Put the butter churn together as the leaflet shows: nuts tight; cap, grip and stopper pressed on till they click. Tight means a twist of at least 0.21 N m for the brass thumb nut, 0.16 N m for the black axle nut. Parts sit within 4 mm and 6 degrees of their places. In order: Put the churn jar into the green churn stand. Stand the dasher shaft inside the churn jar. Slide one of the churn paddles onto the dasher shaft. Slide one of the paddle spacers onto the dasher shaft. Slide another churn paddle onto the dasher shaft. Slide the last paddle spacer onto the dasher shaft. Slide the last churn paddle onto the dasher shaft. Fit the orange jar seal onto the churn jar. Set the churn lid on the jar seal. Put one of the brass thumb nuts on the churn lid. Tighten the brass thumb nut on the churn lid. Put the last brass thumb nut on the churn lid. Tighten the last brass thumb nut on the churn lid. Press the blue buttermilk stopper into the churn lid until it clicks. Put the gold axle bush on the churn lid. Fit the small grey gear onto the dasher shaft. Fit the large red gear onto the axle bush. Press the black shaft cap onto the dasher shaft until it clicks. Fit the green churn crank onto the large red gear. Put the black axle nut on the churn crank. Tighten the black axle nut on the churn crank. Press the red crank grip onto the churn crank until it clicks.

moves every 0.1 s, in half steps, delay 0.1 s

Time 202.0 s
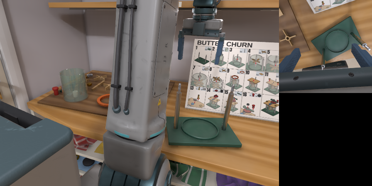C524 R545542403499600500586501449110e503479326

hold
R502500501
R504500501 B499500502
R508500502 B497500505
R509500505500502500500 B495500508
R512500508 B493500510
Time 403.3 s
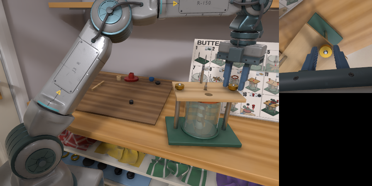C524 R568557381500600500583500445033e481507375

R500500500497382501500
R499500502499382502500
R501500498502384501500
R501500498500384500500
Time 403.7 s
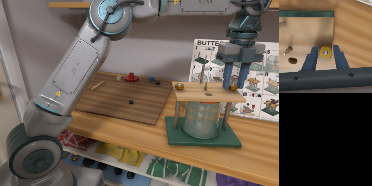C524 R568557381500600500594500535033e481506371

R500500500500384500500
R499500502499382502500
R500500500499390502500e502498488
R500500500500428500500
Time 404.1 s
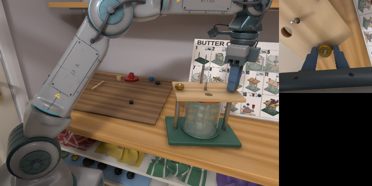C524 R568557381500600500539500592033e482505367

hold
hold
hold
R497500501500546500482
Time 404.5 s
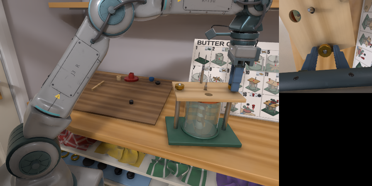C524 R568557381500600500527500596033e481505367

R500500500500592500500
R499500502501616498500
R499500502501618498500
R499500502501618498500
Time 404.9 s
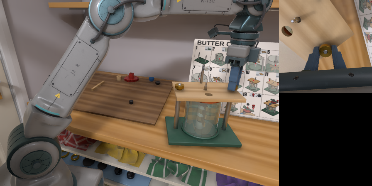C524 R568557381500600500584500554025e481506370

R499500502501618498500e498510525
R499500502501618498500
R499500502501616498500
R499500502501616498500
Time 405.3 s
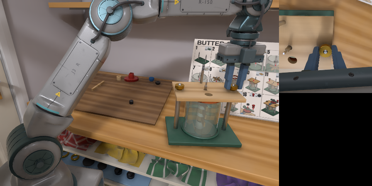C524 R568557381500600500597500474025e481508374

R499500502501618498500
R499500502501618498500
R499498502501618498500e500510527
R499498502499618497500
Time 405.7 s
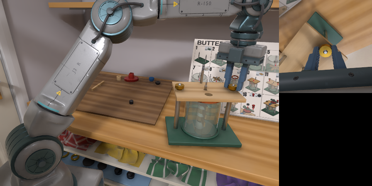C524 R568557381499600500554501416025e481510379

R499498502499616497500
R499498502499616497500
R499498502501618498500
R499498502501618498500e502516526
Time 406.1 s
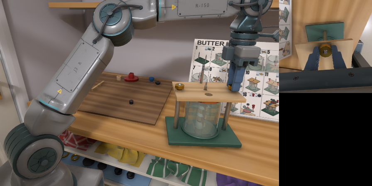C524 R568557381499600500464500407025e481512383

R499498502501618498500
R499498502501618498500
R499498502501616498500
R499498502501616498500e505520523
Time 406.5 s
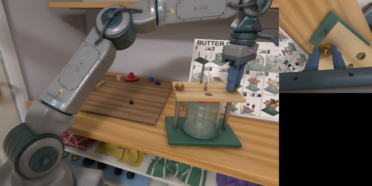C524 R568557381499600500411500455025e482515388

R499498502501618498500
R499496502499618497500
R499496502501618498500
R499496502501616498500e506520521
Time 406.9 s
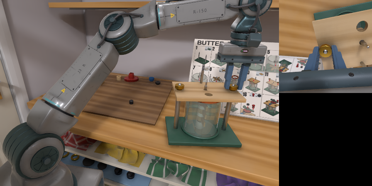C524 R568558381499600500406499535025e484520392

R499496502501616498500
R499496502499618497500
R499496504499604497515
R499496504501528498508e500506506
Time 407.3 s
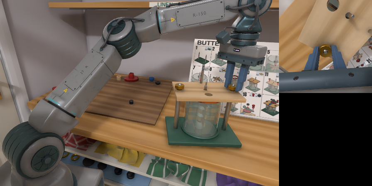C524 R568557381500600500470500595040e485523395

R498498499500446500500
R501502496500400500500
R501500498500390500500
R499500497499390502500e495484484
